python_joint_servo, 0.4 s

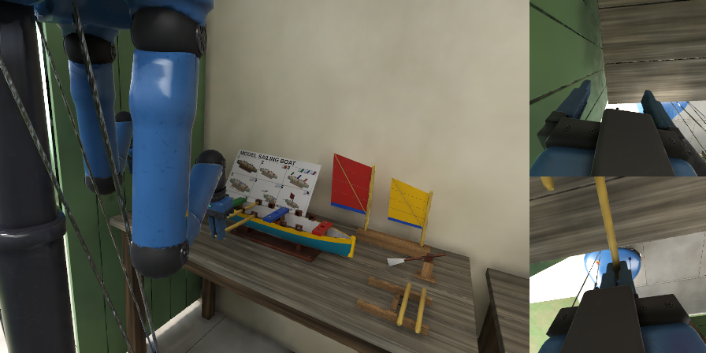R joints -39 -14 127 -5 -104 23, 318 -45 120, 18 3 -98, 25 -97 1, 11. L joints 57 0 124 9 -113 -52, 304 501 173, 22 7 -97, 1 -100 -7, 94. Torso joints 764. Base. Camera -177 -715 529, 68 68 -26, 72 -69 7
right.servo_j([-0.688, -0.237, 2.219, -0.089, -1.822, 0.405])
right.gripper.move(0.011)
left.servo_j([0.997, -0.003, 2.161, 0.162, -1.970, -0.914])
left.gripper.move(0.094)
torso.move(0.764)
base.move(0.000, 0.000, 0.000)

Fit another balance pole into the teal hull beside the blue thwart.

right.servo_j([-0.708, -0.219, 2.186, -0.084, -1.805, 0.427])
right.gripper.move(0.000)
left.servo_j([0.998, -0.004, 2.162, 0.162, -1.970, -0.914])
